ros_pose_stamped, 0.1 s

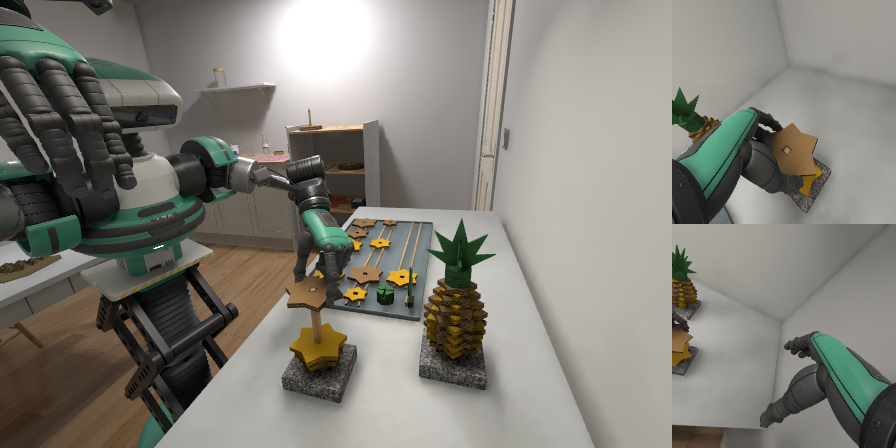R 548 -248 429, 0 0 -100, 100 0 0, 96, tips 15 -12 123, 21 106 124, 4 106 125, -13 107 122, -28 104 102. L 585 -5 183, -8 -35 -93, -97 25 -2, 49, tips 15 -4 125, 15 -91 126, 6 -45 62, -10 -43 56, -22 -42 50. Base. Camera 887 -351 468, -54 76 -35, 83 56 -7
right_pose: {position: {x: 0.5477, y: -0.2483, z: 0.4291}, orientation: {x: 0.707, y: 0.707, z: 0.001, w: 0.001}}
right_gripper: {position: 0.0960}
right_thumb: {thumb_x: 0.0150, thumb_y: -0.0120, thumb_z: 0.1231}
right_index: {index_x: 0.0211, index_y: 0.1056, index_z: 0.1242}
right_middle: {middle_x: 0.0040, middle_y: 0.1063, middle_z: 0.1253}
right_ring: {ring_x: -0.0125, ring_y: 0.1067, ring_z: 0.1216}
right_little: {little_x: -0.0281, little_y: 0.1044, little_z: 0.1022}
left_pose: {position: {x: 0.5847, y: -0.0049, z: 0.1829}, orientation: {x: 0.600, y: -0.779, z: 0.119, w: 0.140}}
left_gripper: {position: 0.0490}
left_thumb: {thumb_x: 0.0151, thumb_y: -0.0043, thumb_z: 0.1245}
left_index: {index_x: 0.0151, index_y: -0.0912, index_z: 0.1256}
left_middle: {middle_x: 0.0062, middle_y: -0.0452, middle_z: 0.0624}
left_ring: {ring_x: -0.0100, ring_y: -0.0426, ring_z: 0.0560}
left_little: {little_x: -0.0218, little_y: -0.0419, little_z: 0.0505}
base: {forward: 0.0000, left: 0.0000, turn_left: 0.000}

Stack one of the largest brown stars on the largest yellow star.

right_pose: {position: {x: 0.5478, y: -0.2483, z: 0.4288}, orientation: {x: 0.707, y: 0.707, z: 0.001, w: 0.001}}
right_thumb: {thumb_x: 0.0149, thumb_y: -0.0120, thumb_z: 0.1231}
left_pose: {position: {x: 0.5849, y: -0.0049, z: 0.1495}, orientation: {x: 0.599, y: -0.779, z: 0.119, w: 0.141}}
left_gripper: {position: 0.0337}
left_thumb: {thumb_x: 0.0158, thumb_y: -0.0155, thumb_z: 0.1245}
left_index: {index_x: 0.0158, index_y: -0.0792, index_z: 0.1259}
left_middle: {middle_x: 0.0062, middle_y: -0.0445, middle_z: 0.0630}
left_ring: {ring_x: -0.0101, ring_y: -0.0428, ring_z: 0.0557}
left_little: {little_x: -0.0214, little_y: -0.0419, little_z: 0.0505}
base: {forward: 0.0000, left: 0.0001, turn_left: 0.000}
